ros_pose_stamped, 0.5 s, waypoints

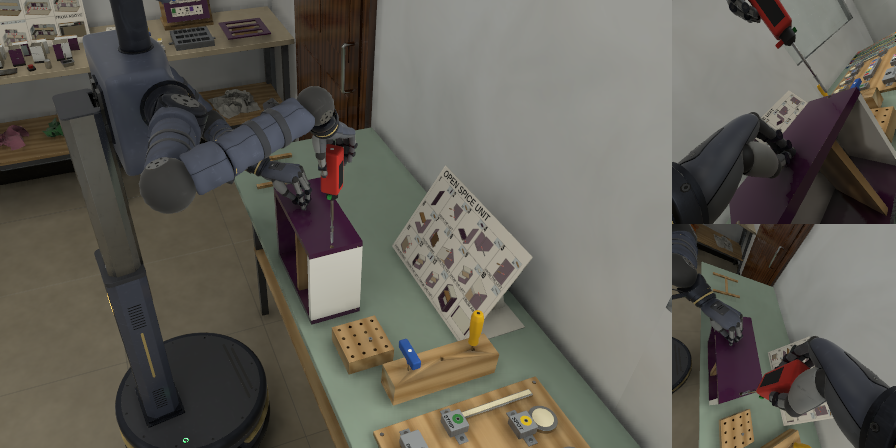R 338 -411 1345, 1 -3 -100, 74 68 -2, 36, tips 15 21 124, 20 71 125, 4 72 125, -13 72 121, -27 68 109. L 350 -242 1121, 35 -37 -86, -59 63 -51, 0, tips 16 -47 122, 24 -50 125, 6 -48 124, -10 -41 62, -21 -40 56. Base. Camera -183 -1413 2086, 37 69 -63, 88 -47 1
right_pose: {position: {x: 0.3382, y: -0.4105, z: 1.3445}, orientation: {x: 0.401, y: 0.916, z: -0.013, w: 0.009}}
right_gripper: {position: 0.0359}
right_thumb: {thumb_x: 0.0154, thumb_y: 0.0205, thumb_z: 0.1245}
right_index: {index_x: 0.0197, index_y: 0.0712, index_z: 0.1253}
right_middle: {middle_x: 0.0041, middle_y: 0.0717, middle_z: 0.1251}
right_ring: {ring_x: -0.0126, ring_y: 0.0718, ring_z: 0.1214}
right_little: {little_x: -0.0275, little_y: 0.0677, little_z: 0.1094}
left_pose: {position: {x: 0.3497, y: -0.2416, z: 1.1211}, orientation: {x: -0.354, y: 0.897, z: -0.244, w: 0.098}}
left_gripper: {position: 0.0000}
left_thumb: {thumb_x: 0.0157, thumb_y: -0.0474, thumb_z: 0.1215}
left_index: {index_x: 0.0244, index_y: -0.0498, index_z: 0.1254}
left_middle: {middle_x: 0.0064, middle_y: -0.0484, middle_z: 0.1240}
left_ring: {ring_x: -0.0096, ring_y: -0.0411, ring_z: 0.0621}
left_little: {little_x: -0.0209, little_y: -0.0397, little_z: 0.0560}
base: {forward: 0.0000, left: 0.0000, turn_left: 0.000}

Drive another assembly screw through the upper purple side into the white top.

right_pose: {position: {x: 0.3388, y: -0.4102, z: 1.3350}, orientation: {x: 0.402, y: 0.916, z: -0.013, w: 0.009}}
right_gripper: {position: 0.0208}
right_thumb: {thumb_x: 0.0182, thumb_y: 0.0564, thumb_z: 0.1124}
right_index: {index_x: 0.0196, index_y: 0.0510, index_z: 0.1192}
right_middle: {middle_x: 0.0043, middle_y: 0.0609, middle_z: 0.1213}
right_ring: {ring_x: -0.0122, ring_y: 0.0681, ring_z: 0.1205}
right_little: {little_x: -0.0270, little_y: 0.0676, little_z: 0.1093}
left_pose: {position: {x: 0.3498, y: -0.2415, z: 1.1174}, orientation: {x: -0.354, y: 0.898, z: -0.241, w: 0.097}}
left_thumb: {thumb_x: 0.0159, thumb_y: -0.0467, thumb_z: 0.1218}
left_index: {index_x: 0.0221, index_y: -0.0442, index_z: 0.1231}
left_middle: {middle_x: 0.0064, middle_y: -0.0463, middle_z: 0.1232}
left_ring: {ring_x: -0.0096, ring_y: -0.0412, ring_z: 0.0621}
left_little: {little_x: -0.0209, little_y: -0.0397, little_z: 0.0570}
base: {forward: -0.0002, left: 0.0000, turn_left: 0.000}
